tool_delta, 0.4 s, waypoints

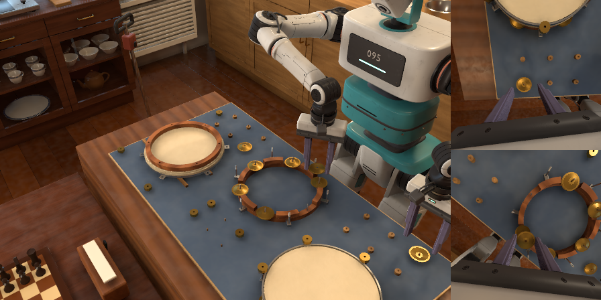R 228 869 995, 0 100 1, -93 -1 37, 49. L 442 880 722, 0 100 0, -65 0 76, 64. Base. Camera 953, -3 62 78, 100 5 0

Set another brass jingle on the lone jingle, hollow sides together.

R505490517500501498494 L501494519500500501500 B500500500
